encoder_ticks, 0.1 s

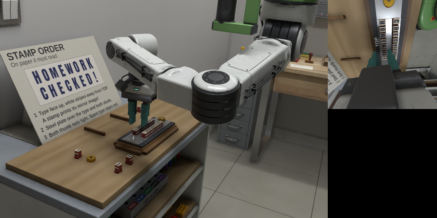R joints -86 76 87 113 -78 -98 58, 675 188 81, 0 -1 -100, -99 -11 0, 29. Torso joints 374. Base. Camera 184 1010 487, 42 -84 -35, -88 -47 7
1069,2911,3038,3336,1158,935,2704,29,374,0,0,2048

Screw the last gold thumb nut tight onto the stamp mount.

1053,2899,3019,3297,1171,921,2478,29,374,0,0,2048
